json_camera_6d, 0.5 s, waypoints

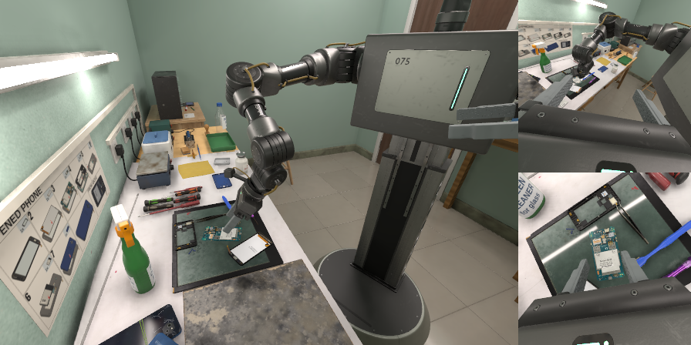R -89 146 706, -56 72 41, 3 -47 88, 59. L 343 -86 396, -72 -7 69, 65 -38 65, 110. Camera 521, 0 -88 -48
{"right": {"position": [-0.089, 0.146, 0.706], "rotation": [-0.827, -0.508, -0.242, 0.034, -0.474, 0.880], "gripper": 0.059}, "left": {"position": [0.343, -0.086, 0.396], "rotation": [-0.219, -0.920, -0.324, 0.655, -0.385, 0.651], "gripper": 0.110}}

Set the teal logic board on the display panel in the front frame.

{"right": {"position": [-0.112, 0.177, 0.724], "rotation": [-0.824, -0.512, -0.244, 0.032, -0.472, 0.881], "gripper": 0.059}, "left": {"position": [0.343, -0.086, 0.396], "rotation": [-0.219, -0.920, -0.324, 0.654, -0.385, 0.651], "gripper": 0.110}}
